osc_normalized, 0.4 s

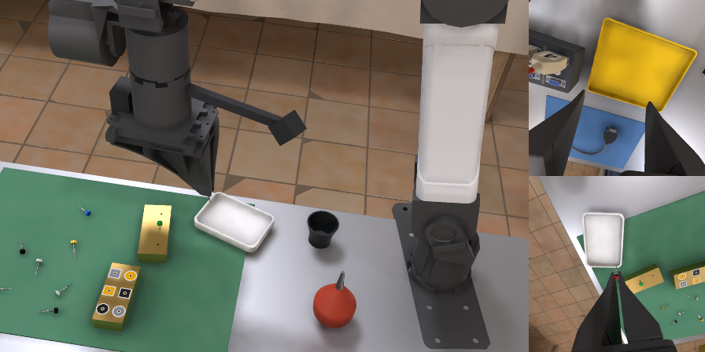R 319 -356 71, -3 4 -100, 29 96 3, 5. L 397 297 115, -5 -4 -100, 6 100 -4, 75. Camera 320 157 609, -8 -70 -71, -100 4 8

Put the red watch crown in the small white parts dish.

[-0.183, 0.017, -0.069, 0.082, 0.324, -0.036, 0.90, 0.000, 0.000, 0.000, 0.000, 0.000, 0.000, -1.00]
